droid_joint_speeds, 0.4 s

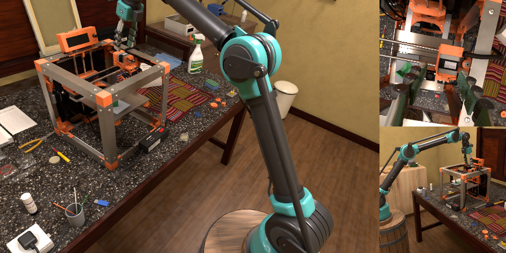R joints -33 39 77 4 76 -15, 895 428 405, 16 19 -97, 74 -67 -1, 54. Camera -49 359 778, 75 -19 -63, -15 -98 12

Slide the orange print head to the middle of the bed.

[0.02, 0.01, 0.00, 0.01, -0.04, -0.08, 0.51]
